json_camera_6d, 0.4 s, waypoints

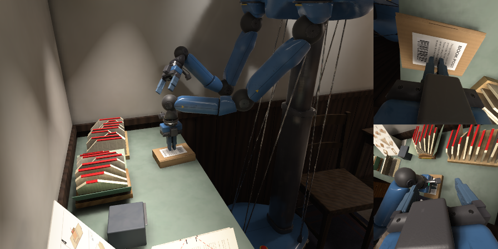R -107 -170 1339, -36 87 -33, -64 3 77, 94. L -72 108 1312, 1 91 41, -92 17 -35, 12. Base. Camera 680, -1 -91 -41
{"right": {"position": [-0.107, -0.170, 1.339], "rotation": [-0.682, -0.486, -0.547, -0.639, 0.030, 0.769], "gripper": 0.094}, "left": {"position": [-0.072, 0.108, 1.312], "rotation": [0.389, 0.373, -0.843, -0.921, 0.168, -0.351], "gripper": 0.012}, "base": [0.000, 0.000, 0.000]}

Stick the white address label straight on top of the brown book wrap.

{"right": {"position": [-0.110, -0.168, 1.339], "rotation": [-0.683, -0.484, -0.547, -0.638, 0.031, 0.769], "gripper": 0.094}, "left": {"position": [-0.097, 0.106, 1.300], "rotation": [0.389, 0.370, -0.844, -0.921, 0.172, -0.349], "gripper": 0.012}, "base": [0.000, 0.000, 0.000]}
